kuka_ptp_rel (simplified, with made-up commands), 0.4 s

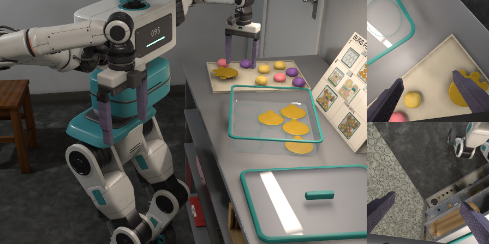R joints 2 110 20 116 -62 100 -148, 324 -391 271, 0 0 -100, 0 100 0, 128. L joints 101 113 -93 131 92 -98 110, 238 458 120, 1 -1 -100, -100 -4 -1, 97. Torso joints 331. Base. Camera 1018 -1239 901, -46 74 -49, 85 53 0

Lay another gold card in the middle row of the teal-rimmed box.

R: PTP_REL {A1 -0.13, A2 -0.51, A3 -0.42, A4 0.54, A5 -0.64, A6 -0.41, A7 0.24}
L: PTP_REL {A1 -2.80, A2 17.25, A3 -1.00, A4 -2.52, A5 -4.22, A6 3.15, A7 -13.91}
SET_torso({t1 5.1})
